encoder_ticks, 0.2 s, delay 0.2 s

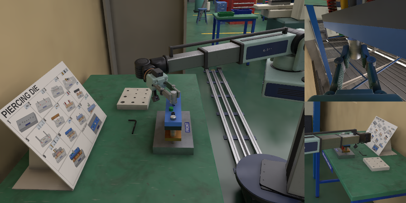R joints -40 87 149 149 81 -104 85, 449 615 172, -81 57 -14, -58 -82 0, 24. Torso joints 614. Base. Camera 175 1352 556, 39 -80 -46, -91 -42 -4
1596,3038,149,149,2969,861,3010,24,614,0,0,2048

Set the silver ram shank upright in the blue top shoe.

1596,3031,150,150,2967,862,3003,16,614,0,0,2048
